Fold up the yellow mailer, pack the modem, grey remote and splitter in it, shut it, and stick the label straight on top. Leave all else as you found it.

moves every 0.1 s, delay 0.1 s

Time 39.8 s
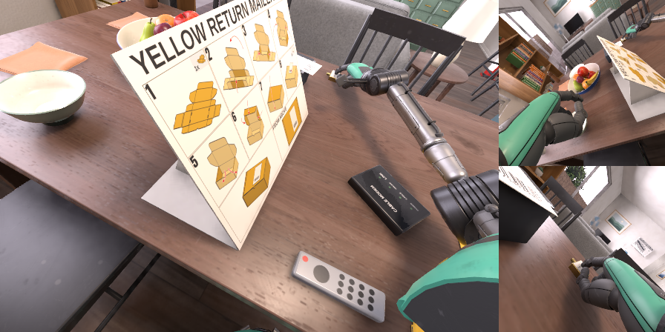C550 R591592417508590543495457590000t532578595i529611621m506540564r490538559l478537555e598562290 L441514280503599513477513403000t533422595i529390622m505460564r490462558l478462554e385530219 E474533

R500509500i500496501
Ri500495501
hold
Ri501492503
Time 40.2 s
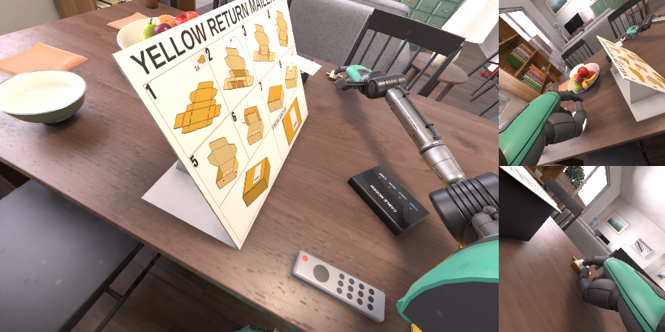C550 R591594417507589545495456589000t532578595i528615619m506540564r490538559l478537555e598563290 L441514280503599513477513403000t533422595i529390622m505460564r490462558l478462554e385531219 E474533

Ri501491504
R501506500i501490504
R501508500i501490504
R500510500i500489504
R500511500i500489505
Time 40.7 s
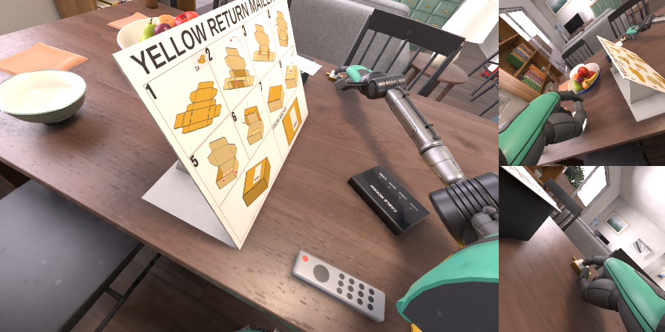C550 R591594417507589545495455589000t532578595i529615619m506540564r490538559l478537555e598563290 L441514280503599513477513403000t533422595i529390622m505460564r490462558l478462554e385531219 E474533

R500511500i500488505
R500512500i500487505
hold
R501512500i501486505
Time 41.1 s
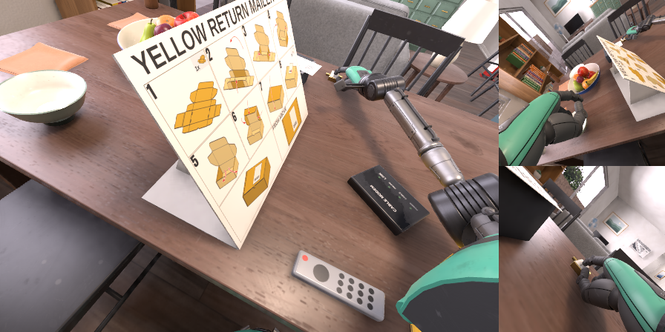C550 R591594417507588546495454589000t532578595i529615619m506540564r490538559l478537555e598564290 L441514280503599513477513403000t533422595i529390622m505460564r490462558l478462554e385531219 E474533

Ri501485505
hold
Ri500484506
R505512494i500484506
R513511485493501498500i500483506
R520509479492501498500
